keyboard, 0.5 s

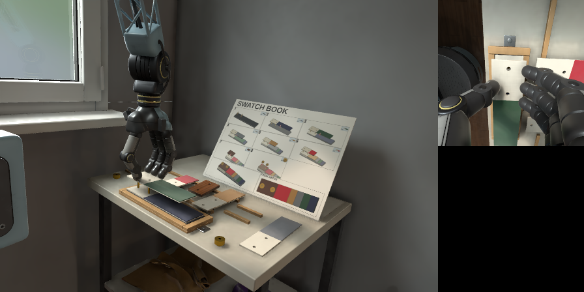R -174 280 794, 0 100 0, 66 0 75, 33, tips 0 -31 176, 30 25 178, 0 25 178, -30 25 178. Camera 1158, 2 24 97, 100 -9 0

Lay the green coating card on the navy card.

> f11 w1 x15
